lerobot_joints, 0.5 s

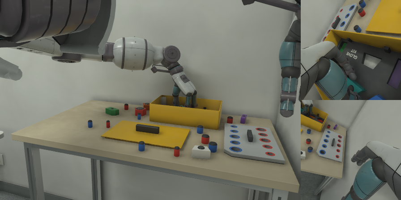R joints 39 146 -41 141 46 -5 83, 444 -464 237, 0 0 -100, 100 0 0, 119, tips 21 -14 152, 30 130 154, 6 130 155. L joints 106 22 -84 67 101 -64 -68, 857 -17 36, 19 8 -98, 22 97 12, 31, tips 19 -8 154, 30 -59 149, 7 -60 146. Torso joints 410. Base. Camera -99 -505 351, 79 56 -25, 58 -81 2
{"right_j1.pos": 39.0, "right_j2.pos": 146.5, "right_j3.pos": -41.4, "right_j4.pos": 141.3, "right_j5.pos": 46.2, "right_j6.pos": -5.0, "right_j7.pos": 82.8, "right_grip.pos": 100, "right_thumb_x.pos": 21.3, "right_thumb_y.pos": -13.6, "right_thumb_z.pos": 151.9, "right_index_x.pos": 29.9, "right_index_y.pos": 129.6, "right_index_z.pos": 153.6, "right_middle_x.pos": 5.7, "right_middle_y.pos": 130.2, "right_middle_z.pos": 154.5, "left_j1.pos": 105.8, "left_j2.pos": 21.9, "left_j3.pos": -83.6, "left_j4.pos": 66.8, "left_j5.pos": 101.3, "left_j6.pos": -64.3, "left_j7.pos": -68.3, "left_grip.pos": 26, "left_thumb_x.pos": 19.5, "left_thumb_y.pos": -7.8, "left_thumb_z.pos": 153.9, "left_index_x.pos": 30.0, "left_index_y.pos": -58.6, "left_index_z.pos": 148.8, "left_middle_x.pos": 7.1, "left_middle_y.pos": -59.7, "left_middle_z.pos": 146.4, "t1.pos": 409.7, "forward.pos": 0.0, "left.pos": 0.0, "turn_left.pos": 0.0}

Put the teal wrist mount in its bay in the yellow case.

{"right_j1.pos": 38.9, "right_j2.pos": 146.5, "right_j3.pos": -41.4, "right_j4.pos": 141.3, "right_j5.pos": 46.2, "right_j6.pos": -5.0, "right_j7.pos": 82.8, "right_grip.pos": 100, "right_thumb_x.pos": 21.2, "right_thumb_y.pos": -13.5, "right_thumb_z.pos": 151.9, "right_index_x.pos": 30.0, "right_index_y.pos": 129.5, "right_index_z.pos": 153.6, "right_middle_x.pos": 5.7, "right_middle_y.pos": 130.2, "right_middle_z.pos": 154.5, "left_j1.pos": 105.8, "left_j2.pos": 21.8, "left_j3.pos": -83.6, "left_j4.pos": 66.7, "left_j5.pos": 101.3, "left_j6.pos": -64.3, "left_j7.pos": -68.3, "left_grip.pos": 41, "left_thumb_x.pos": 16.3, "left_thumb_y.pos": 3.9, "left_thumb_z.pos": 152.9, "left_index_x.pos": 29.8, "left_index_y.pos": -64.9, "left_index_z.pos": 152.4, "left_middle_x.pos": 7.1, "left_middle_y.pos": -65.8, "left_middle_z.pos": 151.1, "t1.pos": 409.6, "forward.pos": 0.1, "left.pos": 0.0, "turn_left.pos": 0.0}
